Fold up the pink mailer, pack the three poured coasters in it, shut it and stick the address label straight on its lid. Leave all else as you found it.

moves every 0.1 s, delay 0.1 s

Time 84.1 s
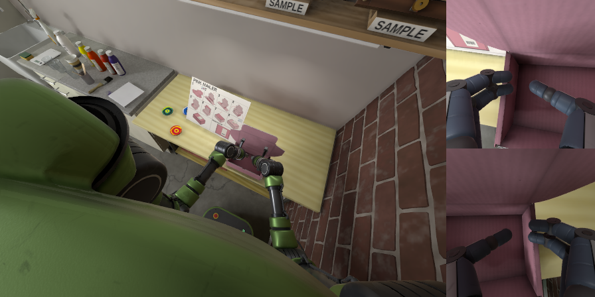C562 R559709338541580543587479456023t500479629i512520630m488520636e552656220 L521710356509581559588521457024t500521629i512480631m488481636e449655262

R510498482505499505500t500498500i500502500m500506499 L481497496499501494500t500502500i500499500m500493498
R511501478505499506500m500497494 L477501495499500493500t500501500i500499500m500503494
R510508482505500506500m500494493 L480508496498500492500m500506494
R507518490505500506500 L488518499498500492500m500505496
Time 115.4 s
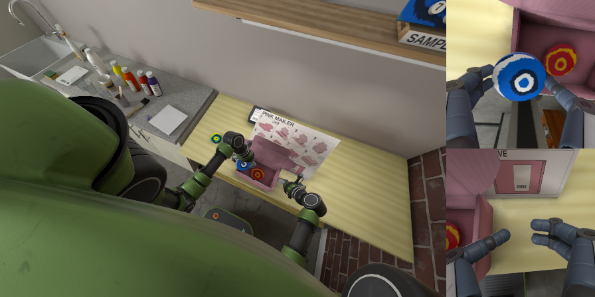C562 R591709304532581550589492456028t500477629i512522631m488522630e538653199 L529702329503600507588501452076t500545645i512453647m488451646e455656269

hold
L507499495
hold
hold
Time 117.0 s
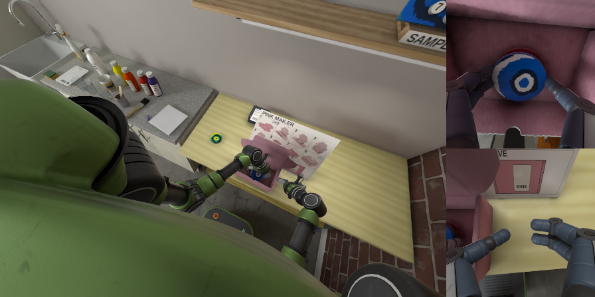C562 R590709304532581550589492456028t500477629i512522631m488522630e538653199 L550722322504600507586500448077t500546645i512452647m488451646e464655276

Lt500503500i500497500m500497500
Lt500504500i500496500m500496500
Lt500509500i500494500m500494500
Lt500507500i500496500m500497500
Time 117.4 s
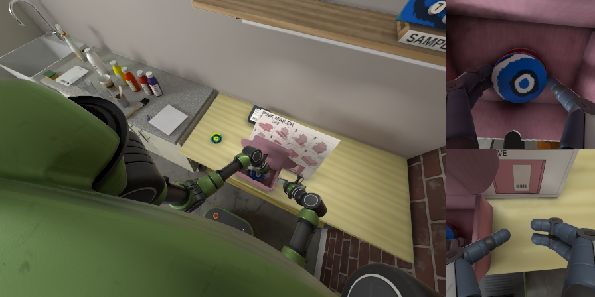C562 R590709304532581550589492456028t500477629i512522631m488522630e538653199 L550723322504600507586500449083t500549645i512449647m488448646e464655276

hold
Lt500501500
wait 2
L499489499
L499477499
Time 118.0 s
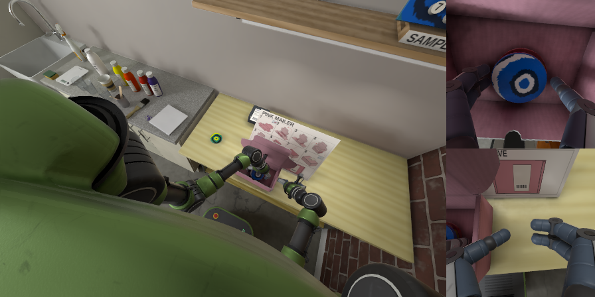C562 R591709304532581550589492456028t500477629i512522631m488522630e538653199 L550723322505600507586500449093t500556645i512446647m488445646e464655276

L497465497
L494459496
L492456494
L488457496
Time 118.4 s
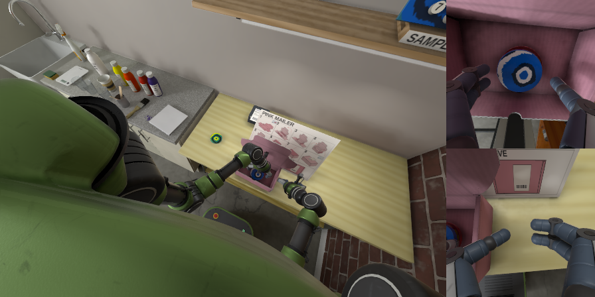C562 R590709304532581550589492456028t500477629i512522631m488522630e538653199 L549714321505600507586500448093t500556645i512446647m488445646e462655275

L473468506501499500500
L456482517501498500500
L443493526501497500500
L438497529500496500500t500502500i500497500m500498500
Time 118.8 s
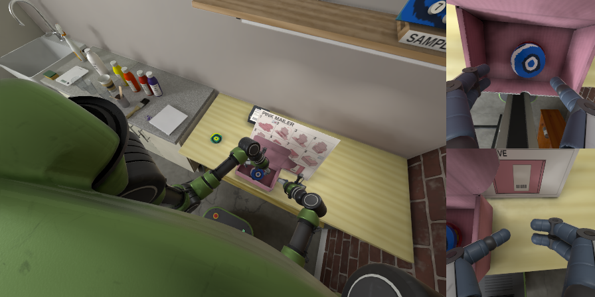C562 R590709304532581550589492456028t500477629i512522631m488522630e538653199 L542702323505600508586500449093t500556645i512446647m488445646e458655272

L436498530500496500500
L436498530500496500500
L436498530501497501500t500501500
L438498531501497501500
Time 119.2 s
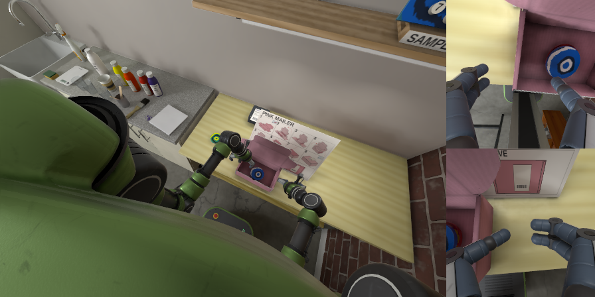C562 R591709304532581550589492456028t500477629i512522631m488522630e538653199 L522701333505600508588499453097t500557645i512443647m488444646e453656267

L440499533501497501500
L444500538501496501500t500503500i500498500m500498500
L451502544501496501500
L459504550500496501500t500502500m500498500
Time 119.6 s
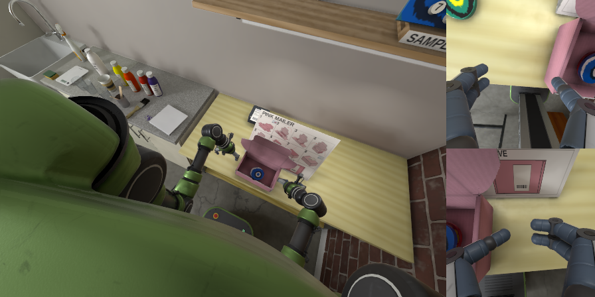C562 R591709304532581550589492456028t500477629i512522631m488522630e538653199 L502701344505600509590499456098t500558645i512443647m488443646e453656267

L469506555500497501500
L477507558500497501500
L484508560500497501500
L487508561500496501500
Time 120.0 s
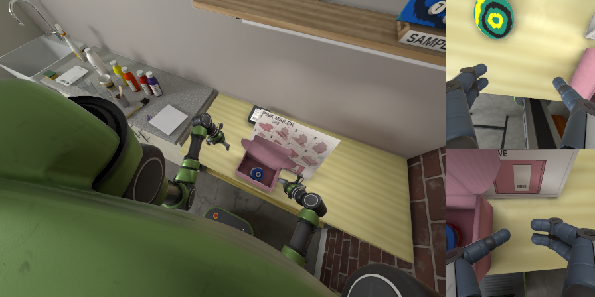C562 R591709304532581550589492456028t500477629i512522631m488522630e538653199 L490703361504600508592499460102t500560645i512441647m488441646e456655279

L489508561
L490507557500497501500
L493505540500498500500
L496502521
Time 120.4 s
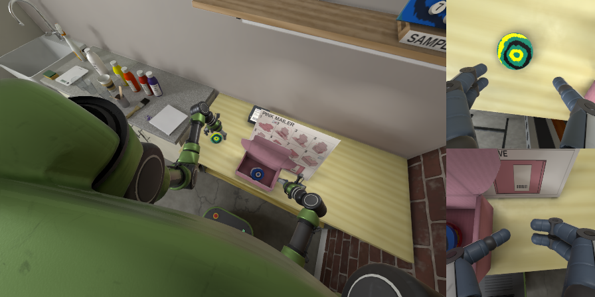C562 R591709304532581550589492456028t500477629i512522631m488522630e538653198 L487706379503600508593500463102t500560645i512441647m488441646e457651298

hold
hold
hold
L500499499
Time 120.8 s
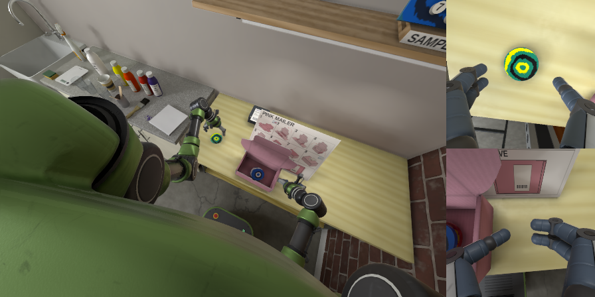C563 R591709304532581550589492456028t500477629i512522631m488522630e538653198 L486707387503600507593499464102t500560645i512441647m488441646e458649303

L500509500499500501500
L501525500498500501500
L501538500496500502500t500497500i500501500m500502500
L501542499t500492501i500505501m500506501
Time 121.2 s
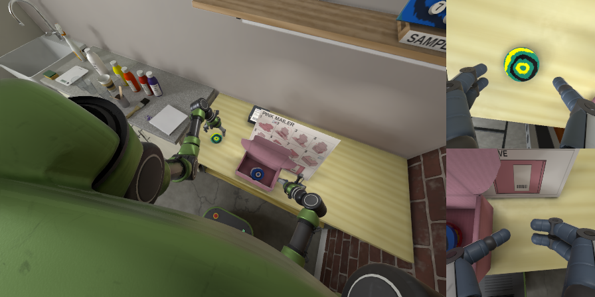C562 R591709304532581550589492456028t500477629i512522631m488522630e538653199 L486708387503600507593500464102t500560645i512441647m488441646e458648304

L501538499497500501500t500495500i500504500m500505500
L500532498t500499500i500499500m500501500
L500522499t500495500i500503500m500504500
Lt500500499i500502500m500501500
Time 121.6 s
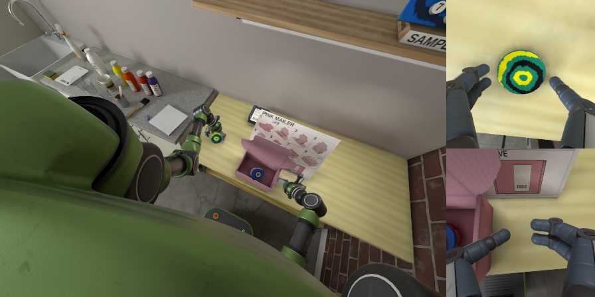C562 R591709304532581550589492456028t500477629i512522631m488522630e538653198 L486723387501600503593500464092t500555646i512445647m488446647e459646309

Lt500496500m500503500
Lt500502500m500499500
Lt500494500i500504499m500506500
hold
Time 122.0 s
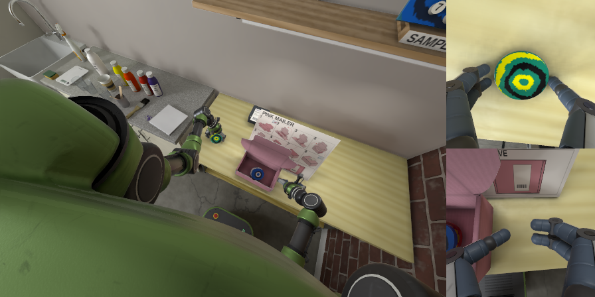C562 R591709304532581550589492456028t500477629i512522631m488522630e538653199 L486726388501600503593500464089t500552645i512446647m488447646e459646310

L500501499i500504500
Lt500494498i500506500m500506500
Lt500494497m500507501
Lt500500501i500501500
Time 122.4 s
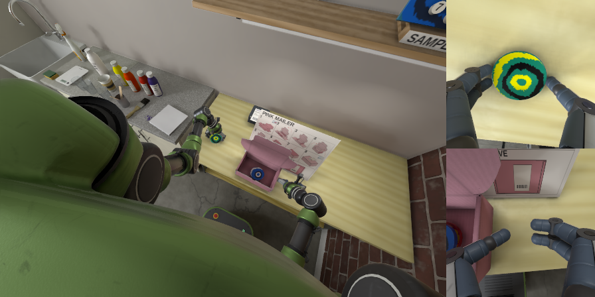C562 R591709304532581550589492456028t500477629i512522631m488522630e538653199 L486726387501600503593500464081t500547645i512450646m488448646e459646310

hold
hold
hold
hold
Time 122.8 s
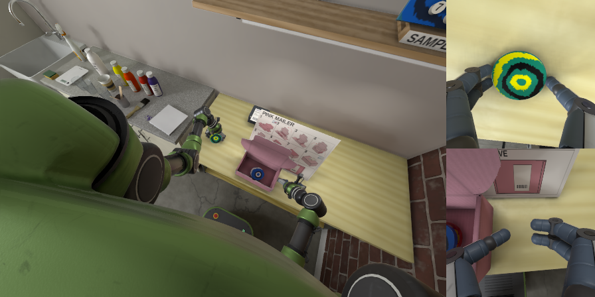C562 R591709304532581550589492456028t500477629i512522631m488522630e538653199 L486725388501600503593500464080t500547645i512450646m488450646e459646310

Lm500506500
hold
hold
Lt500497500i500503501m500503501
Lt500490499i500508500m500508500
Lt500484498i500513500m500513500
Lt500484498i500514499m500515500
Lt500484499i500516500m500516500
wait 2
L500491497
L500480494
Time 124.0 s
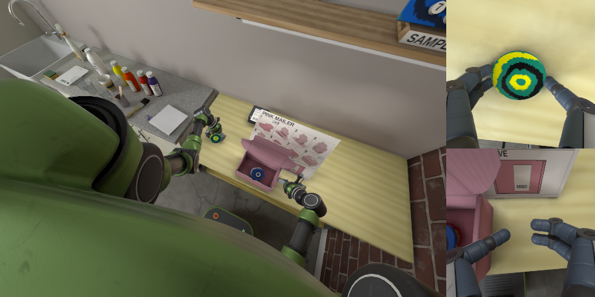C562 R591709304532581550589492456028t500477629i512522631m488522630e538653199 L486726388501600503593501464076t500544645i512451647m488451646e459646310

L501464487502500499500
L502453476
L504451463503501499500
L507455453503501499500
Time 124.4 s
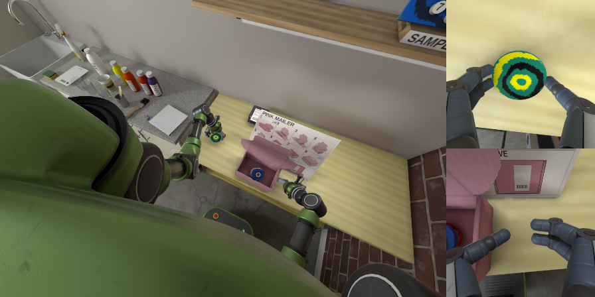C563 R591709304532581550589492456028t500477629i512522631m488522630e538653198 L486717384501600504593500464076t500545645i512452647m488452646e458649302

L511465444503502499500
L515475439502503499500
L520484436501504499500
L524489437501505499500
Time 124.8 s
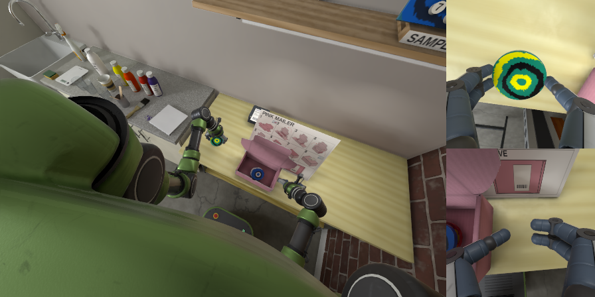C562 R591709304532581550589492456028t500477629i512522631m488522630e538653199 L489704368503600508593501462076t500545645i512452647m488452646e457654285

L531493442501505499500
L538495447500504499500
L545498455499504500500
L551500462499504500500
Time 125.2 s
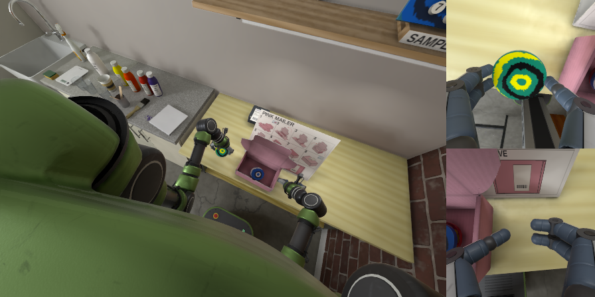C562 R591709304532581550589492456028t500477629i512522631m488522630e538653199 L499701349504600509591501458076t500545645i512452647m488452646e454656270

L554501467499504500500
L556502469499504500500
L556502470498504500500
L557503471498504499500
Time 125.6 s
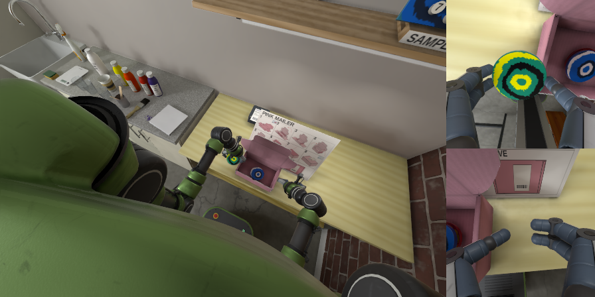C562 R591709304532581550589492456028t500477629i512522631m488522630e538653199 L514701338503600508589501454076t500545645i512452647m488452646e453656268

L556502471498504499500
L554502472499504499500
L538501480
L521500489
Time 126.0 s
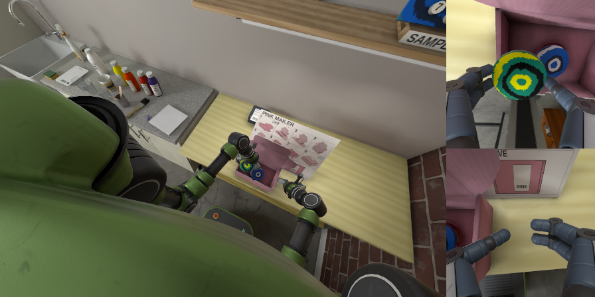C562 R591709304532581550589492456028t500477629i512522631m488522630e538653199 L532702328503600506587500450076t500545645i512452647m488452646e457656271

hold
hold
Li500514499
hold
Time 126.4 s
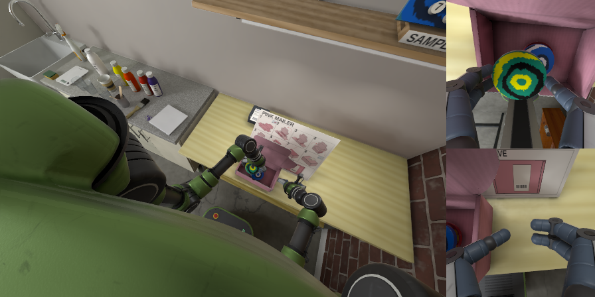C562 R590709304532581550589492456028t500477629i512522631m488522630e538653199 L540703325504600506586500449076t500545645i512452647m488452646e459655273

hold
L509504494
L519509490
L526516487501500499500
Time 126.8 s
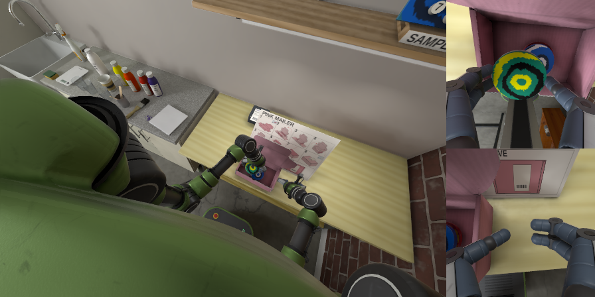C562 R591709304532581550589492456028t500477629i512522631m488522630e538653199 L540703325504600506586500449076t500545645i512452647m488452646e459655273

L526521489
L519529494501500499500
L511536499
L504534502
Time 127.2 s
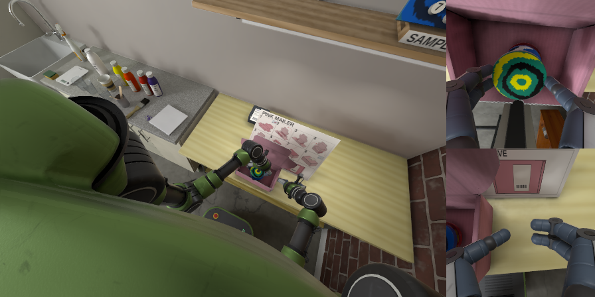C562 R590709304532581550589492456028t500477629i512522631m488522630e538653199 L548710321504600507586500449076t500545645i512452647m488452646e462655274

L501527501t500487499i500510500m500511500
L499515500t500496500i500504500m500504500
Lt500501500i500499500m500499500
Lt500502500i500498500m500498500
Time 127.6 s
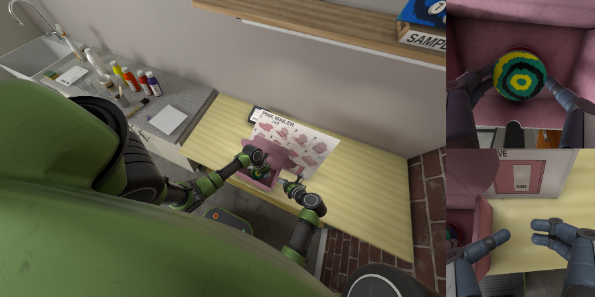C562 R591709304532581550589492456028t500477629i512522631m488522630e538653199 L550719322505600507586500449077t500546645i512451647m488452646e464655275

Lt500503500i500497500m500497500
Lt500504500i500496500m500496500
Lt500508500i500494500m500494500
Li500497500m500496500
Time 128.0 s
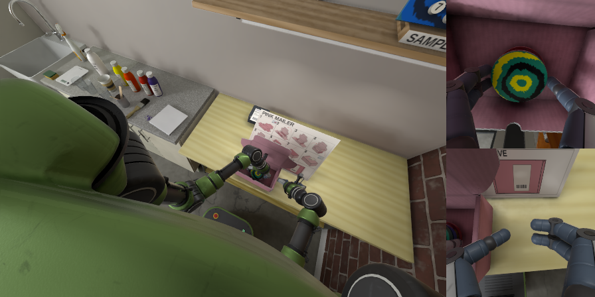C562 R591709304532581550589492456028t500477629i512522631m488522630e538653199 L550720322505600507586500448084t500549645i512448647m488449646e463655275

Lm500498500
hold
hold
hold
L500489500
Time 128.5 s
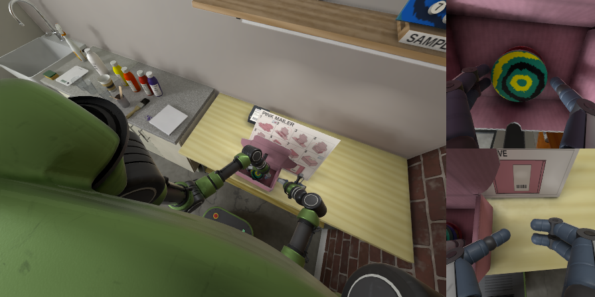C562 R591709304532581550589492456028t500477629i512522631m488522630e538653199 L550720322505600507586500448093t500556645i512445647m488445646e463655275

L499478499501500500500t500497500i500503500m500503500
R497499501500501499500 L497470499502500499500t500494500m500504500
R494499502 L493469498504500498500t500496500
R491499504 L491470498505500497500t500497500i500502500m500503500
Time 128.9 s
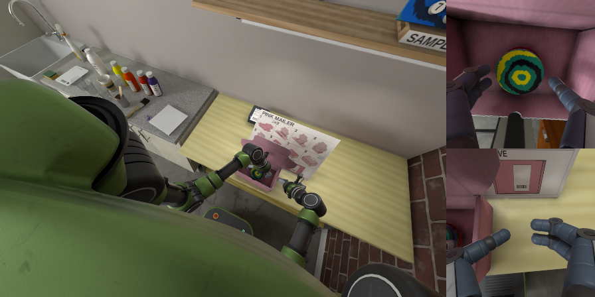C562 R590709304532581550589491456028t500477629i512522631m488522630e538653199 L549715322505600508586500449089t500553645i512447647m488447646e462655274

R490499504500501499500 L490471499506500497500t500491500i500507500m500508500
R490499505 L490477501506500497500t500496500i500505500m500505500
R491499505500501500500 L489483504507500497500t500495499i500505500m500506500
R491499505499501500500 L489491508508500497500i500505499m500504499
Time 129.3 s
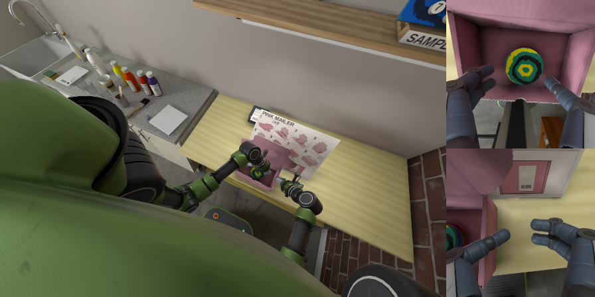C562 R587709306534580549588490454028t500477629i512522631m488522630e539653197 L546705322509599515586500448076t500546645i512453647m488454646e458656271

R491499505499502500500 L488495510509500498500t500494499i500503500m500504500
R491498505 L487499511509500498500t500488498i500508500m500508500
R491499504500501499500 L487500512509500498500t500496493i500506493m500505493
R491499504500501499500 L487502512509501497500t500499493i500504493m500503493
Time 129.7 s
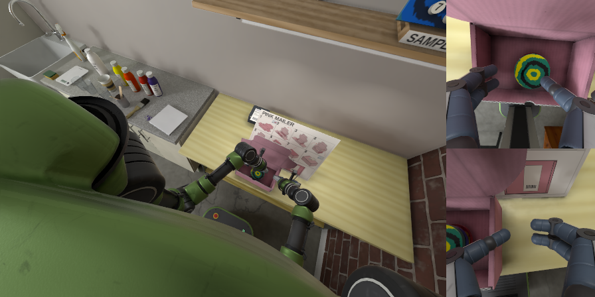C562 R585708308535581547588490453028t500477629i512522631m488522630e541653197 L543703326511596524586503449061t500537643i512459646m488461646e454656268

R490499504 L488502512510501497500t500501493i500502493m500500493
R490499504500501499500 L487503512510500497500t500498493i500503493m500502493
R491498505 L487503513509500497500t500496493i500504493m500504493
R491499505500502500500 L487503513509500497500t500495494i500504493m500504493
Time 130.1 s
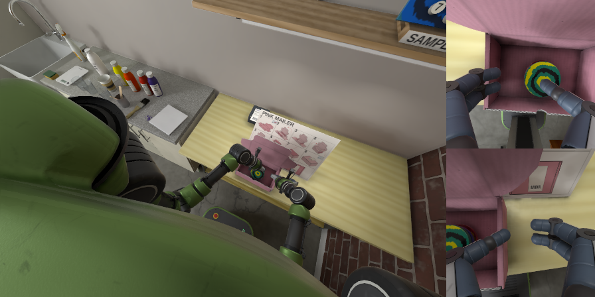C562 R582708310536580547587489452028t500477629i512522631m488522630e542653196 L539704330515593534586505449054t500536634i512465636m488465636e450656265

R491499505 L486504513509501498500t500495497i500504496m500504496
R491499504500502500500 L486504514510501498500t500495499i500504498m500505498
R491499504 L485505514509501498500t500498499i500501499m500502499
R491499504500501499500 L485506514509501497500t500494497i500505498m500505498
